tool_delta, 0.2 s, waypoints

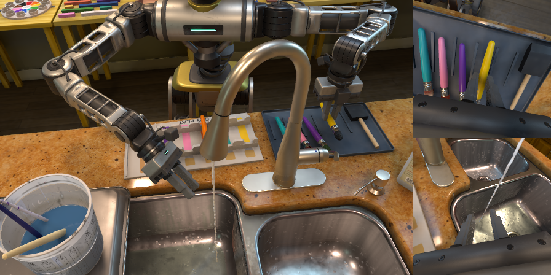R -64 670 494, 66 62 -42, -24 -35 -91, 30. L 327 656 733, 0 100 -1, 100 0 8, 16. Base. Camera 1626, -3 71 71, 100 4 0

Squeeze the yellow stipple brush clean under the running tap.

R500500500 L491449475496494531485 B500500500
